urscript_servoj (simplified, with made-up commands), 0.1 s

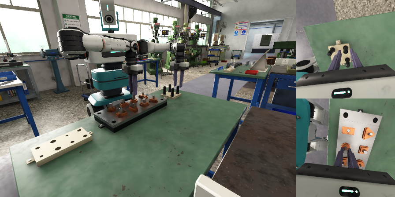R joints 96 11 -93 120 95 -86 8, 281 11 919, 0 0 -100, 98 18 0, 17. L joints 96 91 -97 131 -91 90 -40, 306 375 903, 0 0 -100, 98 18 0, 36. Torso joints 341. Base. Camera 966 -387 1184, -75 55 -36, 60 80 -2
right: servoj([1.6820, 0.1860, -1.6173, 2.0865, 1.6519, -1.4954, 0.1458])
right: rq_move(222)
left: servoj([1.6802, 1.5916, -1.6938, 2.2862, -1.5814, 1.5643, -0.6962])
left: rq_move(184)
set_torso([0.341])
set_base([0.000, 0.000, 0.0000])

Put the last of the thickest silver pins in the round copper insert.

right: servoj([1.6576, 0.1846, -1.6454, 2.0884, 1.6143, -1.4778, 0.1499])
right: rq_move(254)
left: servoj([1.6480, 1.5913, -1.7151, 2.2872, -1.6171, 1.5228, -0.6938])
